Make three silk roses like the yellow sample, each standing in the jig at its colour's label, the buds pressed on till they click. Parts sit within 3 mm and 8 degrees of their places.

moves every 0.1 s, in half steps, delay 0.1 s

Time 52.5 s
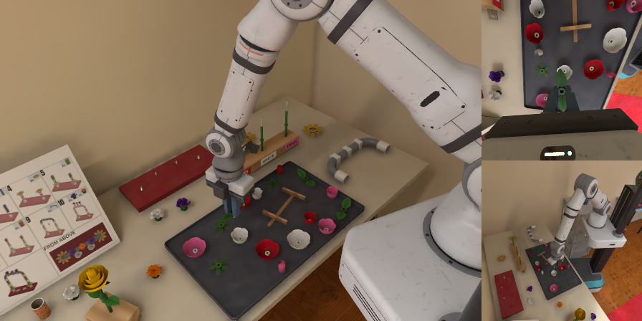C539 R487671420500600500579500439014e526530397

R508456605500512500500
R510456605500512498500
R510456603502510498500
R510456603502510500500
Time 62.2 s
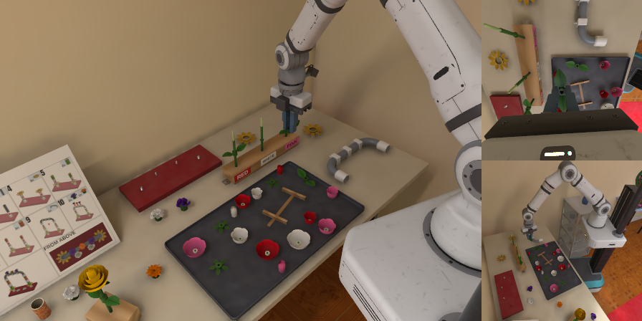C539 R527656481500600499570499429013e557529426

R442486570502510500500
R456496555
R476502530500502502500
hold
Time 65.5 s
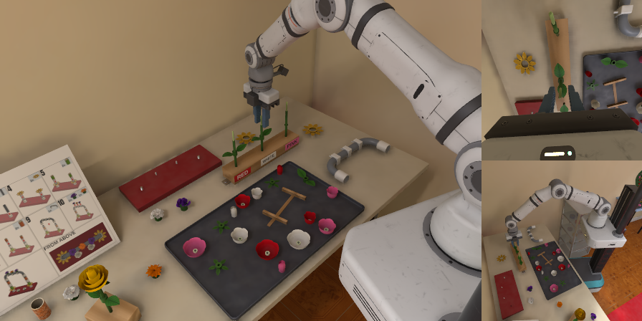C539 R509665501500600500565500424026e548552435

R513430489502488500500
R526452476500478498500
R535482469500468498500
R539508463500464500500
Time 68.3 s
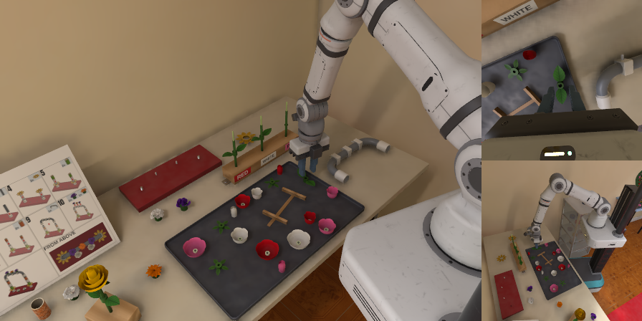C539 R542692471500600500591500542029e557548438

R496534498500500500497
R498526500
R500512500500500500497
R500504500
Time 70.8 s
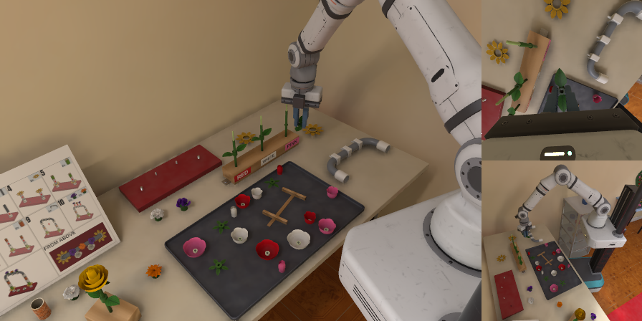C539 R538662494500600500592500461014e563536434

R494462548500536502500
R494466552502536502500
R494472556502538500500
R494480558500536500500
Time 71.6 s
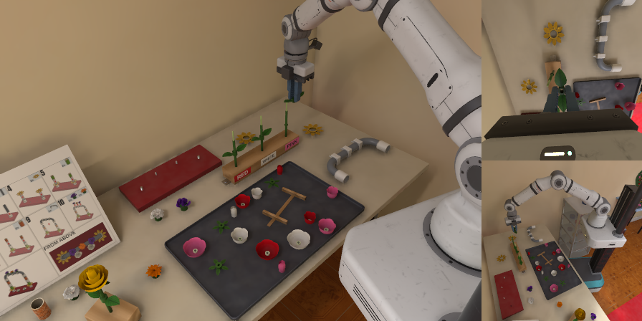C539 R535652515500600500565500424014e564545439

hold
hold
R489502511
R478504520
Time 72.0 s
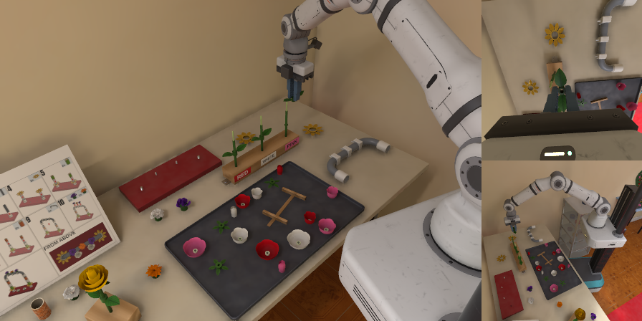C539 R535652516500600500565500424014e564547440

R476506522
R481506517
R489506511
R496508506
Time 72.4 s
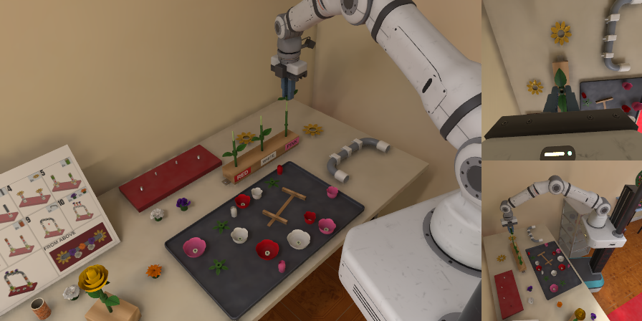C539 R531654520500600500565500424014e561554442

R498512502
R500516500
R500524500
R500528500
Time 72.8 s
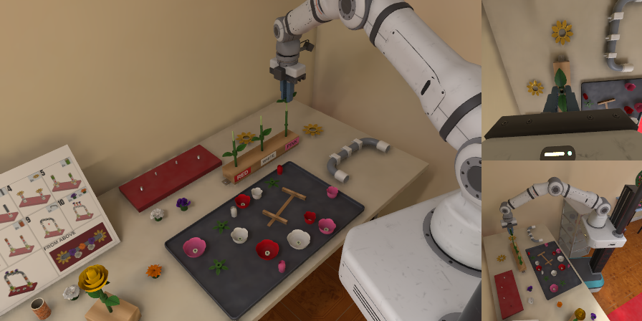C539 R530656520500600500565500424014e561555443

R500532500
R500532500
R500528500
R500518500
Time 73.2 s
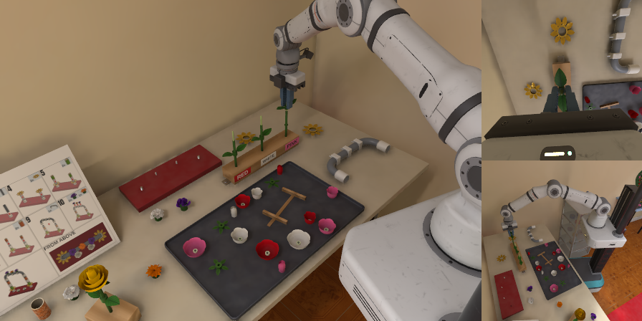C539 R530663520500600500565500424014e560559444

hold
R502502498
hold
hold
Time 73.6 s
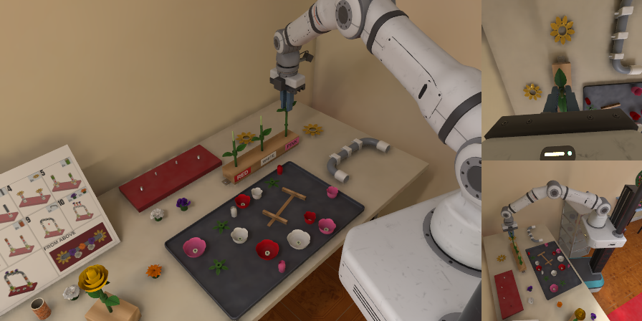C539 R530665520500600500565500424014e560561445

hold
R500502500500500500512
hold
hold
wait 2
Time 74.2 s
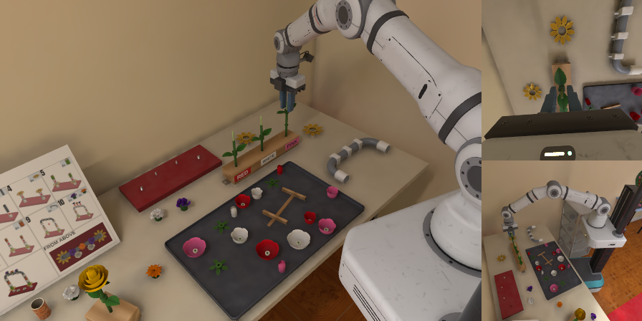C539 R531665520500600500565500424025e560561445

hold
hold
hold
R500498500
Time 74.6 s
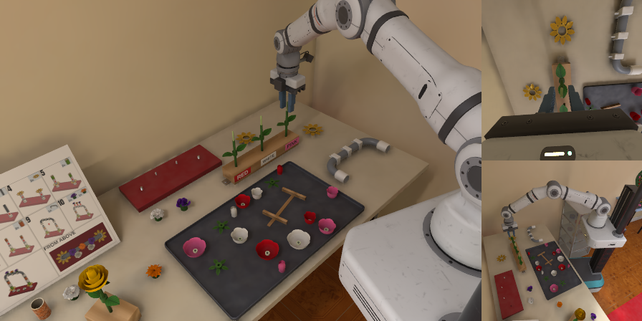C539 R531665520500600500565500424026e560561445

hold
hold
hold
hold
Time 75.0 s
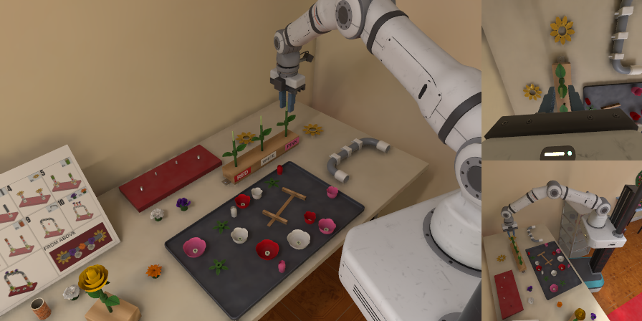C539 R531665520500600500565500424026e560561445

hold
hold
hold
hold
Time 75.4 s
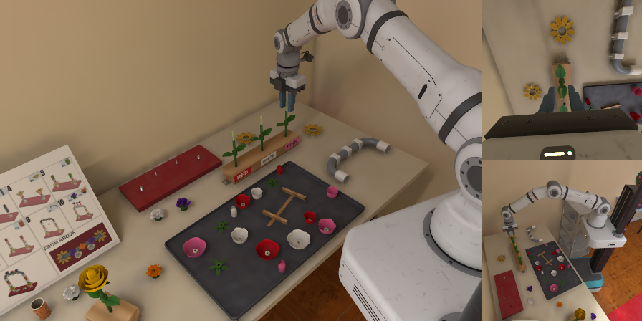C539 R531665520500600500565500424026e560561445

R500466500500500500505
R496436494
R485432467500490500500
R471458434500478500500
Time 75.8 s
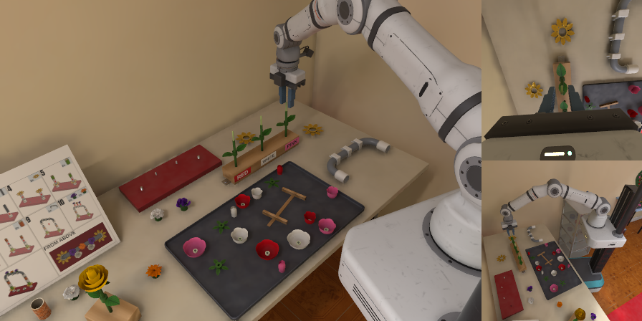C539 R530659520500600500565500424028e561557443

R461490411500470500500
R456514400500468500500
R456528396500468500500
R454530398500468500500
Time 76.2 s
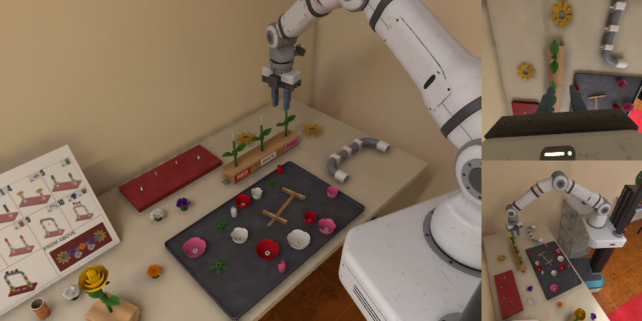C539 R523655504500600500578500438031e557543435

R456528398498468500500
R456530398498468500500
R456530398500468500500
R454530396500468500500
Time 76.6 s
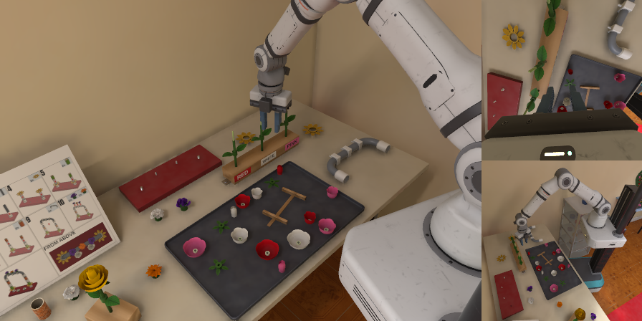C539 R514661483500600500590500457031e550537427

R454528398500468500500
R456530398498468500500
R456532398498468500500
R456530398500468500500
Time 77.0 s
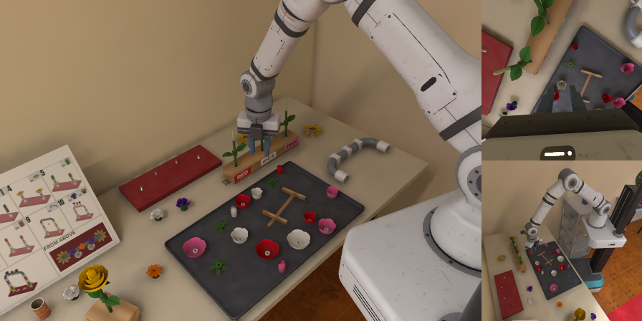C539 R505667462500600500598500479031e541534419

R454530398500468500500
R454530398500468500500
R456530398498468500500
R456530396498468500500
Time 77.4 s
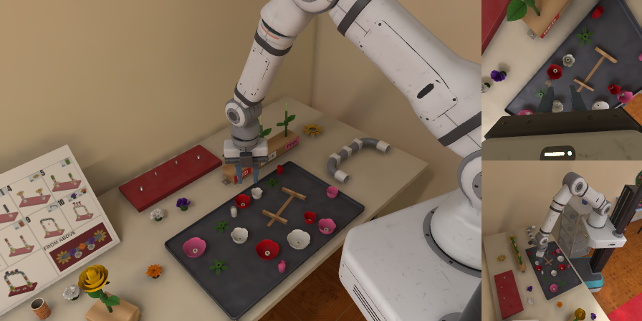C539 R496674441500600501600500502031e531535410

R456530396500468500500
R454530398500468502500
R456530398498468502500
R456530398498468500500
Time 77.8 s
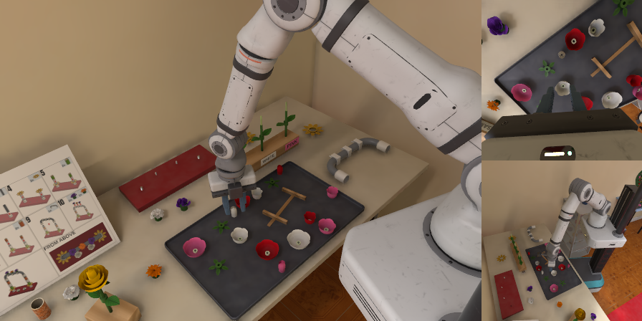C539 R487680420500600501597500525031e521537399

R458536400500468500500
R459542409500470500500
R473550434500476500500
R485550465500484502500
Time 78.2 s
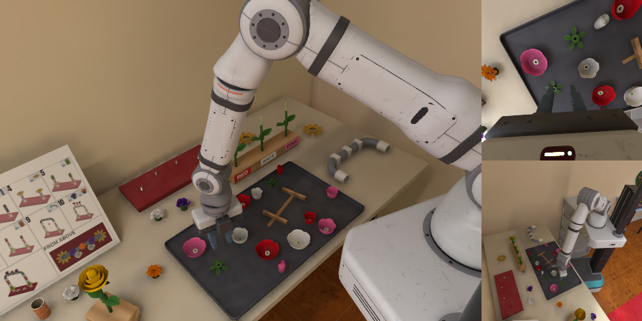C539 R478688400501600500589499546031e512543387

R495532488
R498512496
hold
hold
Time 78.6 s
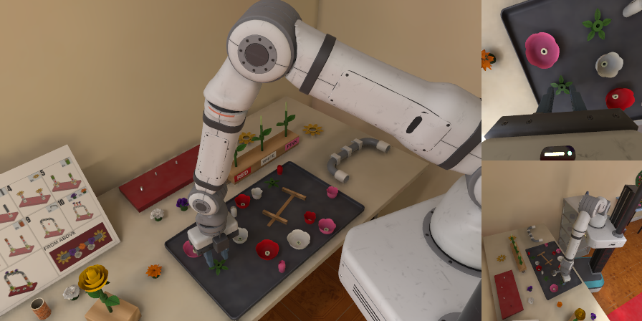C539 R476694395500600500585500552031e508549385

R500510500500500500497
R502522498
R502526498500500500497
R500520498500500500497
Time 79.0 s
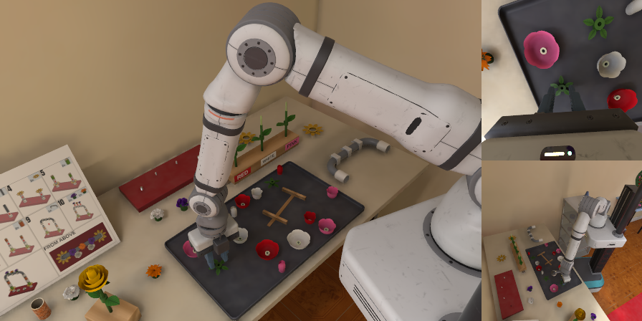C539 R476697395500600500585500552028e507551385

R500510500500500500497
R500504500500500500497
R500500500500500500497
R502500500500500500497
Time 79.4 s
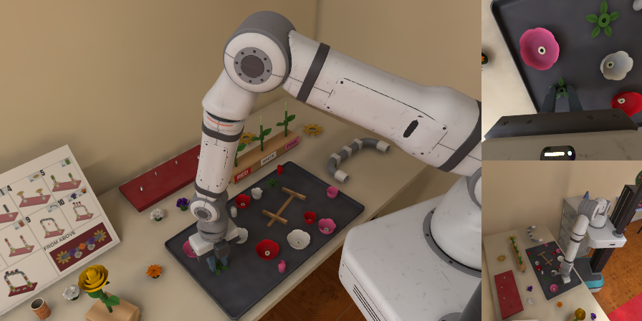C539 R476699395500600500585500552022e506553385

R500500500500500500497
R500500500500500500497
R500500500500500500497
hold
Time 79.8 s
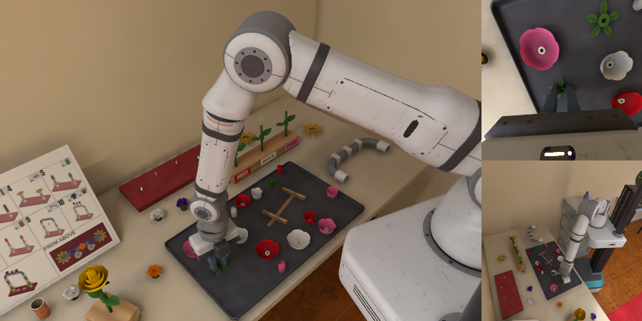C539 R476699395500600500585500552016e506553385

R500500500500500500497
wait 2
R500466502500500500497
R501432508
R504408530500498500500
R508412555500494500500
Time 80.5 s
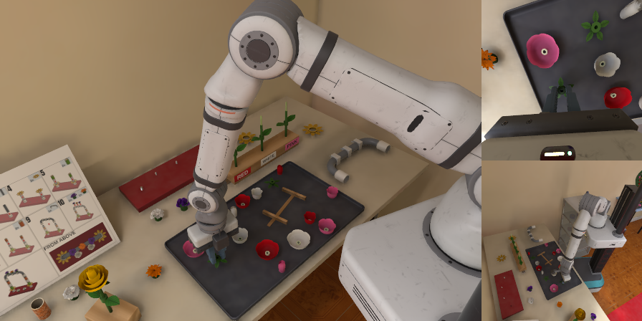C539 R476691396500600500585500552016e509547385

R508424583
R511440597500494498500
R510450605
R510452605500494500500
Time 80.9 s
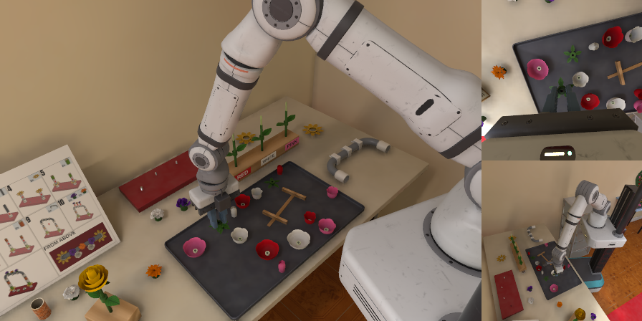C539 R478676413500600500583500556016e518536392

R510450605500494500500
R512450605
R510452605502496500500
R510452605502494500500
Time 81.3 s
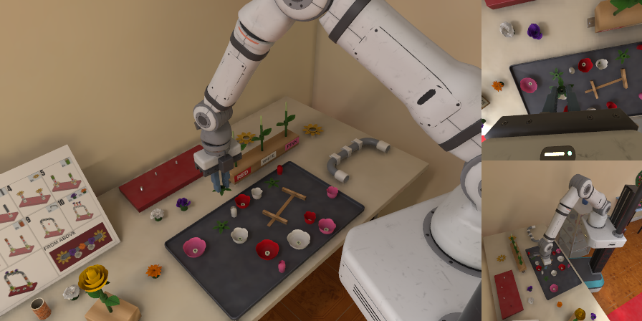C539 R480666434500600500581500559016e526533402

R512452605500494500500
R512454607500496498500
R512462609500496498500
R512470609502494500500
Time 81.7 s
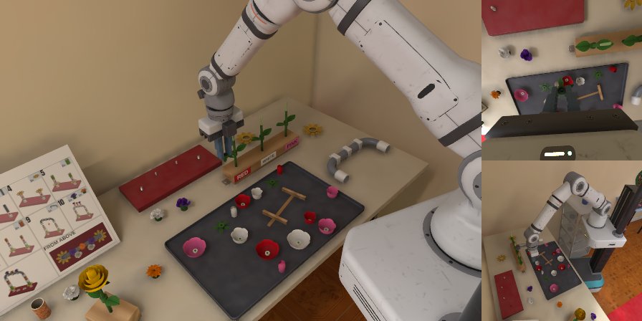C539 R482656456500600500579500562016e532534410

R511484611502494500500
R512492609500496500500
R509502595500496500500
R506504573
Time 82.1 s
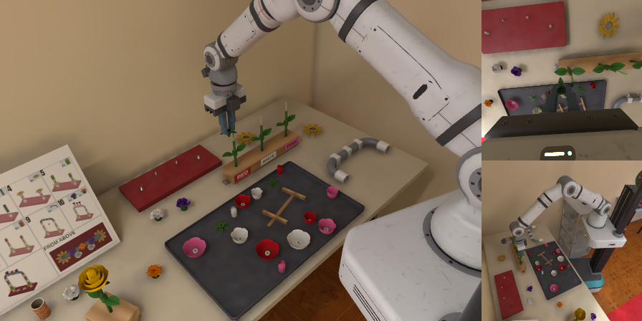C539 R484653479500600499576500564016e536542420

R505504539
hold
hold
hold
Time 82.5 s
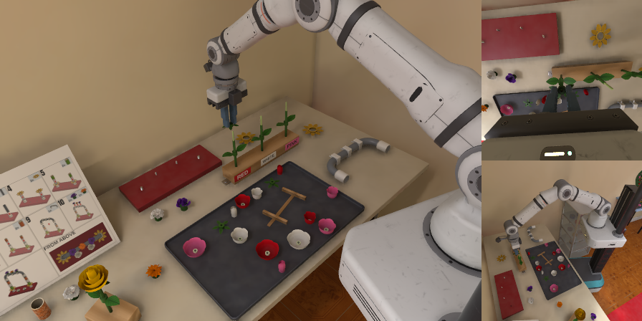C539 R485654486500600500576500565016e537548425

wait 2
R502500496
R505500492
R505500488
R505498488
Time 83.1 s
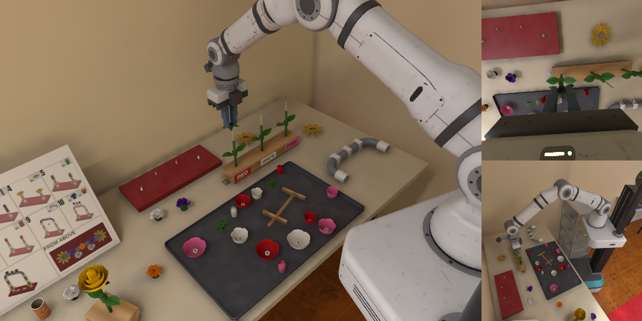C539 R485654485500600500576500565016e537547425

R505500488
R505504490
R503508492
R502510496
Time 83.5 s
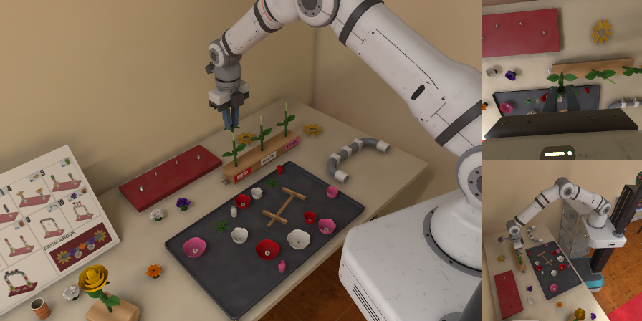C539 R486654483500600500576500565016e537545424

R500512498
R500512500
R500512500
R500512498
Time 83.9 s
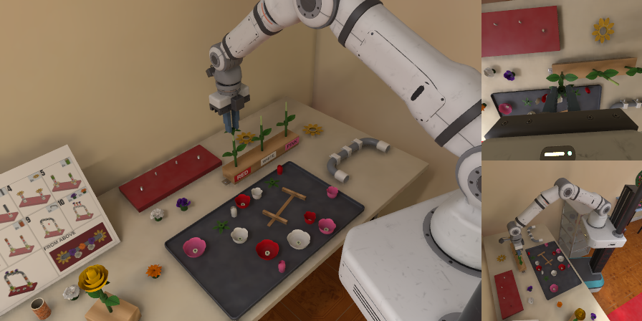C539 R486657483500600500576500565016e537546424

R500512498
R500512500
R500510500
R500510500
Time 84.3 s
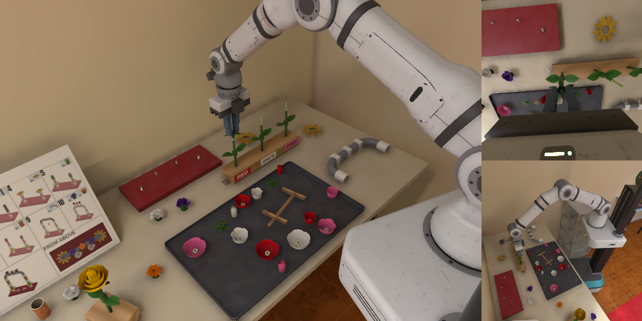C539 R486659483500600500576500565016e536547425

R500512500
R500512500
R502512500
R502512500
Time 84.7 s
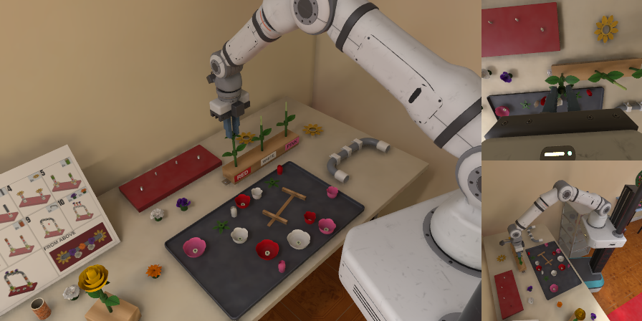C539 R486662483500600500576500565016e536549425

R500512498
R500510500
R500508500
hold
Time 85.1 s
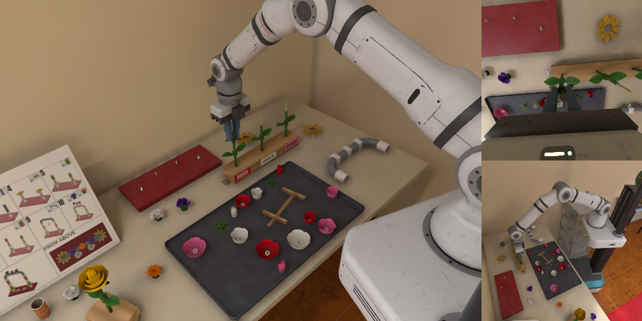C539 R487664483500600500576500565016e535550426

hold
hold
R500500498500500500511
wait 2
R500498500
hold
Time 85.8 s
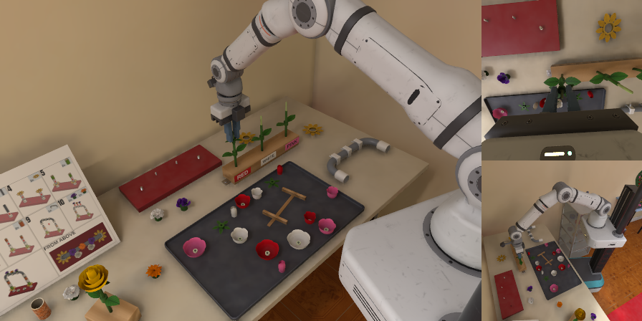C539 R487665483500600500576500565016e535551426

hold
R500500500
hold
hold
